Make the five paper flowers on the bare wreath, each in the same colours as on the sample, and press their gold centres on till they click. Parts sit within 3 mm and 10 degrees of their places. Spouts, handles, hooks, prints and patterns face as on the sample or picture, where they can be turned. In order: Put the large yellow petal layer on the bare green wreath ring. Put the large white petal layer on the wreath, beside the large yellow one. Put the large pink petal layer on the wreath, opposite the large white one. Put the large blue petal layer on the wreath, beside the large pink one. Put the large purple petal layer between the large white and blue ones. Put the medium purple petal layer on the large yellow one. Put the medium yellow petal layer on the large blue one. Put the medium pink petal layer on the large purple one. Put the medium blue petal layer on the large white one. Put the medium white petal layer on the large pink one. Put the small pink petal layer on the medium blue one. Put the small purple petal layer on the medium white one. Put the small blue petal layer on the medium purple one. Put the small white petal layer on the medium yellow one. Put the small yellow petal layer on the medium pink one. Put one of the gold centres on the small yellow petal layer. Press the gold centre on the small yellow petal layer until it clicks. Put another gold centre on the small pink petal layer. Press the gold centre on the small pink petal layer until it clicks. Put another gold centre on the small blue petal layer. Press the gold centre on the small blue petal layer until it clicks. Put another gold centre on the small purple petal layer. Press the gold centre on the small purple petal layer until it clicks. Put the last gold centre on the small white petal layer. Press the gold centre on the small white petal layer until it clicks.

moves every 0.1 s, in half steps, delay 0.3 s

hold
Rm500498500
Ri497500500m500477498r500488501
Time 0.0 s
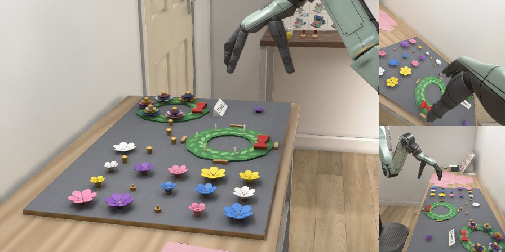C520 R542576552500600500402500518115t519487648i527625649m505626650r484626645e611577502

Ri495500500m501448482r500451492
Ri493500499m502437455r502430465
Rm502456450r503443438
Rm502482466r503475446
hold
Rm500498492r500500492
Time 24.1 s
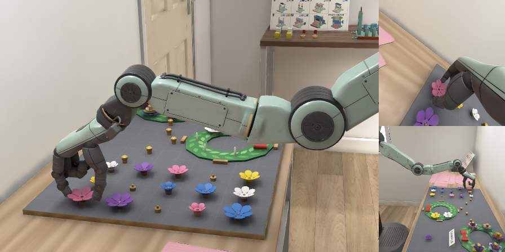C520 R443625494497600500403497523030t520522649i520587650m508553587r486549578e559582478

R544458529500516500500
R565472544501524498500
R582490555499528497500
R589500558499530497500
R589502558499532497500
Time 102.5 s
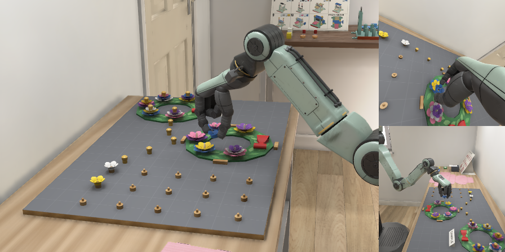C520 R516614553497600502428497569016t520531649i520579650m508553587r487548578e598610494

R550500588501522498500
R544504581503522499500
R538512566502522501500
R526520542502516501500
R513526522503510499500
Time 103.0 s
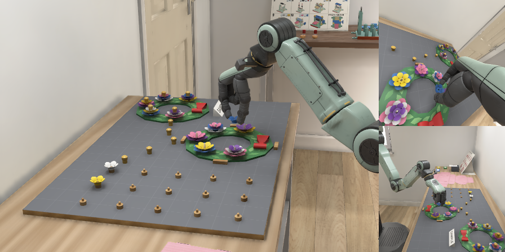C520 R530614578498600502445497583016t519531649i520579650m508553587r487548578e601607504

R504518506
hold
R498500499500500500500
R500500500
hold
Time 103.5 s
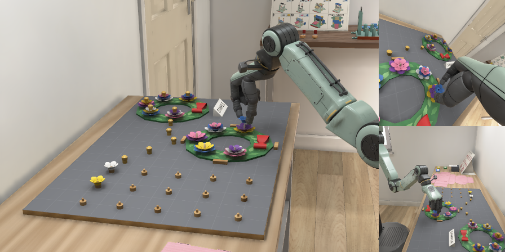C520 R536619589499600503456497590016t519531649i520579650m508553587r487548578e603607506

R501504498
R501508498
R500512500
R500512500
R500510500
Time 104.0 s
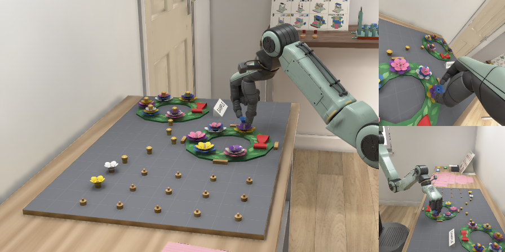C520 R536620589499600503456497590016t519531649i520579650m508553587r487548578e603607506

R498506499
hold
R501502498
hold
hold
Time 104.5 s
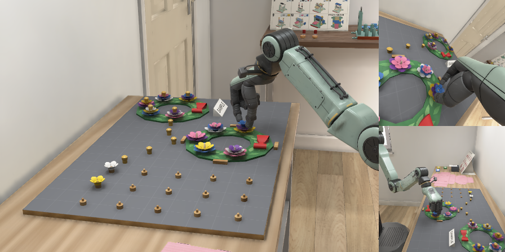C520 R536622589498600503456497590016t519531649i520579650m508553587r487548578e604608505

hold
R500500500t500501500i500499500
Rt500499500i500501500
R500498500
R500486500t500499500i500501500
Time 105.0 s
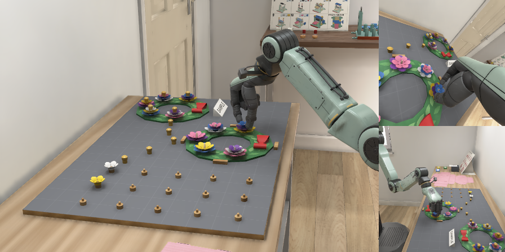C520 R536623589499600503456497590016t519531649i520579650m508553587r487548578e604608505

R495472497t500498500i500502500
R478466487500498500500t500497500i499504500
R458468472500494500500t500494500i499507500m500500501r500500501
R437480457500490500500t500493500i499508500m500500502
R420494446500486500500t500496500r500500501
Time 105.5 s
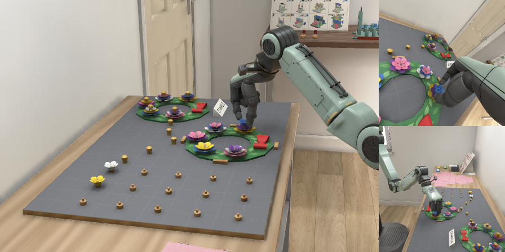C520 R536620588498600503456496590018t519530649i520581650m508553587r487548578e603607506

R413500441500486500500r500500501
R412498440500486500500
R410500439500486500500
R409500441500486500500
R412500440499486502500
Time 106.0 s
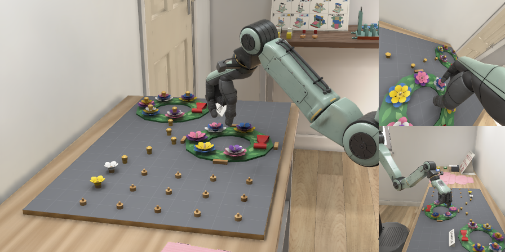C520 R518615576498600503447496585029t519523649i519590650m508553589r487548579e594604504

R412500440499488502500
R412500440499488502500
R411498442499486502500
R411500442499486502500
R412500440501486503500
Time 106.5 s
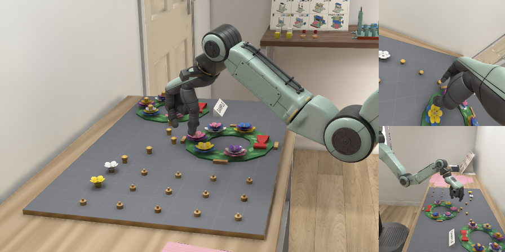C520 R493615560499600503437497578030t519523649i519590650m508553589r486548579e582598499

R412500440501486503500
R413500442499486502500
R421506449499488502500
R435514456501488503500
R458522472501490503500
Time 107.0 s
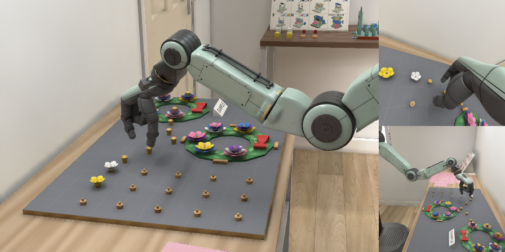C520 R468616543498600502427497569029t519523649i519590650m508553589r486548579e569588494

R478526487
R493520496499498502500
hold
hold
hold
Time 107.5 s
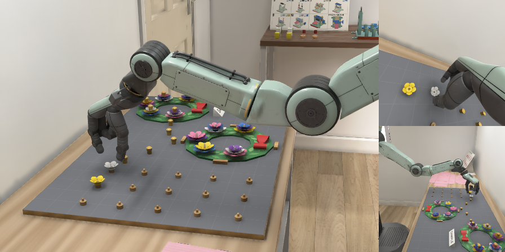C520 R452620533498600502421497562029t519523649i519590650m508553589r486548579e561580491

R499512502t500503500i500496500
R498524504t500506500i500493500
R501526503t500506500i500493500
R500520500t500505500i501493500
R500510500t500505500i501493500
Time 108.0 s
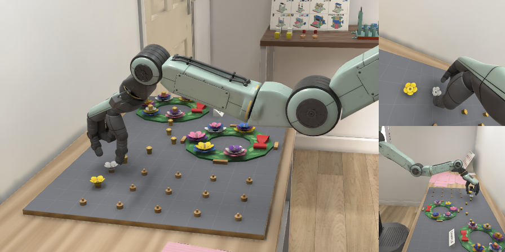C520 R452622533497600502421497561028t519523649i519589650m508553589r486548579e561581491

Rt500500499i501493500
Rt500499500i501493500
Rt500503499i500497499
Rm500500499r500500499
hold
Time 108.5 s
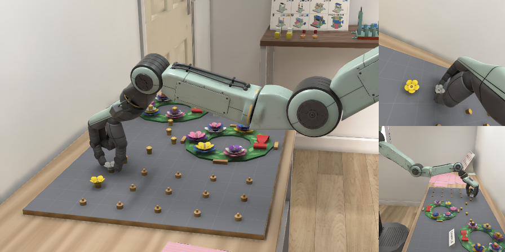C520 R452626533497600502421497561017t519530649i520578651m508553589r486548579e561581491

hold
R500498500m500500499r500500499
R500496500
R500492500
R500486500
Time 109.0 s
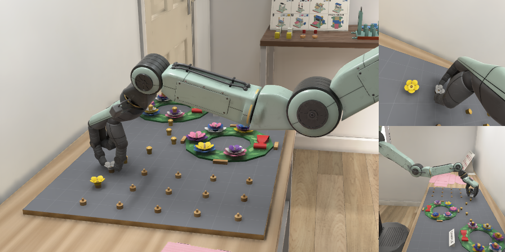C520 R452626533497600502421497561016t519530648i520577650m508553588r487548579e561581491

R500476500
R504466502
R519456507
R539454515501498498500
R564470528501496498500
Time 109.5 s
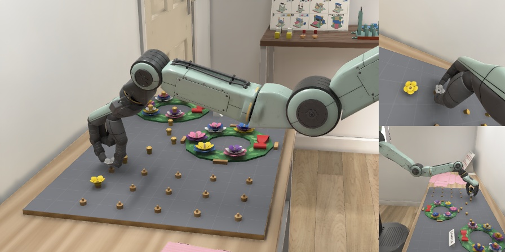C520 R452623533497600502421497561016t519530648i520577650m508553588r487548578e561581491

R584490538500494500500
R594500541498494499500
R595502539498494499500
R595502539499494497500
R596502541499494497500
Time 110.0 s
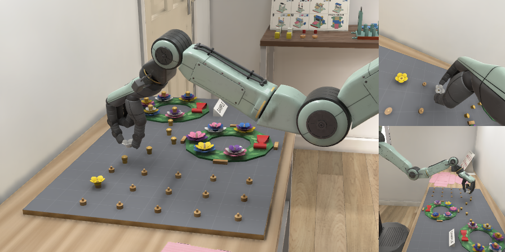C520 R465614539497600503419496559016t519530648i520577650m508553588r487548578e569589493

R594502541499494497500
R592504540499494497500
R583508535499494497500
R569512528498494499500
R544522520
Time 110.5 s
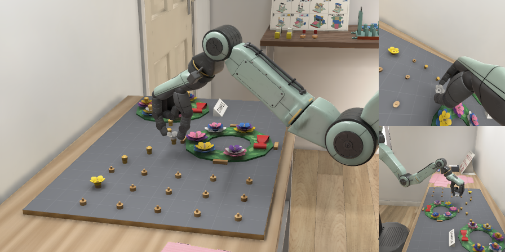C520 R491614550496600502416496554016t519530648i520577650m508553588r487548578e585601498

R523528512501498498500
R509520504
hold
R500498500
hold
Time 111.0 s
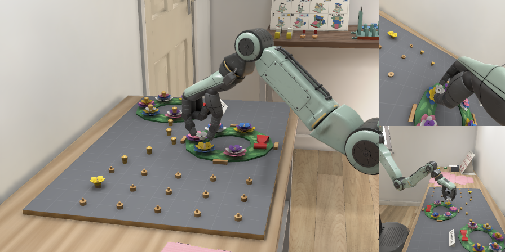C520 R507618556497600502414496550016t519530648i520577650m508553588r487548578e595607499

hold
hold
R503506499
R504510497500498500500
R503512499
R502512501
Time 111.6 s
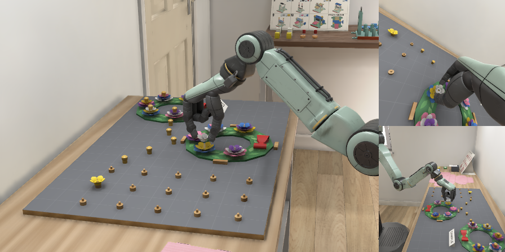C520 R507619556497600502414496550016t519530648i520577650m508553588r487548578e596607499

R500510500
R501506498
R501504498
hold
hold
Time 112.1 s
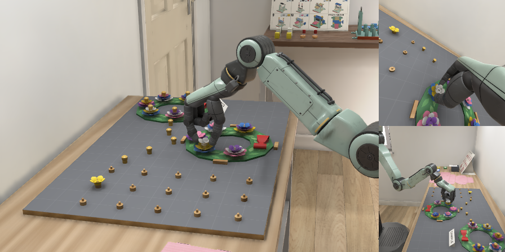C520 R508622556497600502413497550016t519530648i520577650m508553588r487548578e597608498

hold
R500500500t500501500i500499500
R500502500t500501500i500500501
Rt500499500i500501500
R500496500
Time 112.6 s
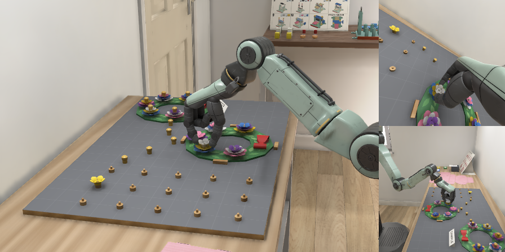C520 R508623556497600502413497550016t519530648i520577650m508553588r487548578e597608498

R500484500t500498500i500501499
R496474498t500498500i500502500
R480468486t500495500i499505500
R463468472500502500500t500492500i499510500m500500501r500500501
R441480457500504500500i499509500
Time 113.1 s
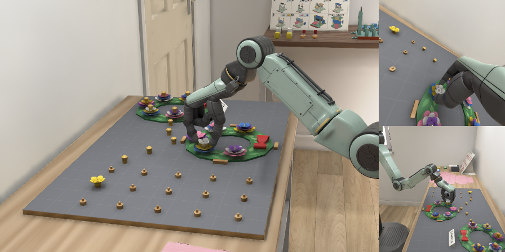C520 R508621556497600502413496550018t519529648i521578650m508553588r487548578e597608498

R424494446500506500500t501497500m499500502r500500502
R416498440500506500500t501501500r500500501
R414498439500506500500
R414498439500506500500
R415500437499506502500
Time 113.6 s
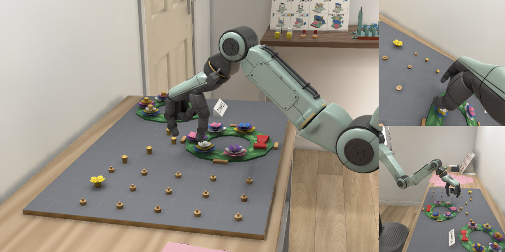C520 R495615547497600502415497552031t519521648i520589650m508553589r487548579e588603496

R415500437501506503500
R414500439501506503500
R416500440499506502500
R418500441500506500500
R426506447502506501500
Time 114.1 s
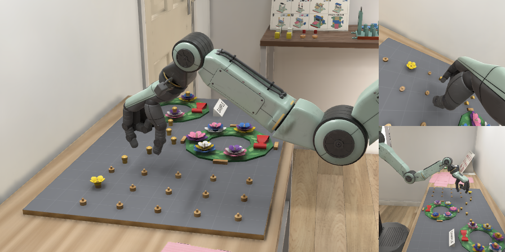C520 R471615530498600502418497557030t520522648i520589650m508553590r487548580e573595489

R438514455501506503500
R461524471
R480528486
R495520497499502502500
hold
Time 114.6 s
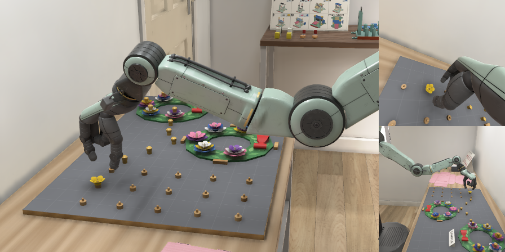C520 R450617515498600502422497562030t520522648i520589650m508553590r487548580e559582482

hold
R499512502t500502500i500497499
R498524504t500505500i500494499
R500526504i500495500
R501520503t500504500i500496500
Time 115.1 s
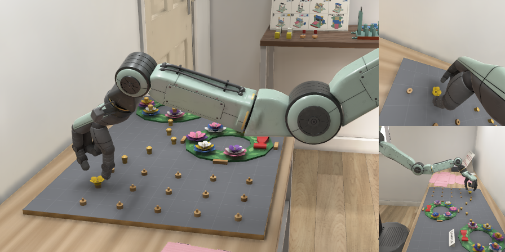C520 R447621513497600502422497563030t520522648i520589650m508553590r487548580e558580480

R500510500502500501500t500503500i500496500
Rt499503500i500495500
Rt499504500
Rt499500500i501496500
Rt500499500i500495500
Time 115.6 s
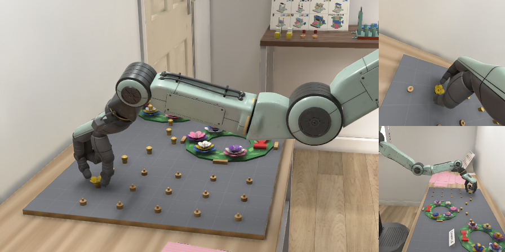C520 R447626514497600502422496563021t520528649i520583650m508553590r487548580e559581481

Ri500495500
Rt501501500i500499500
R502498501t501503500m500500499r500500499
R503496499m500500498
R501494498t500503500i500499500
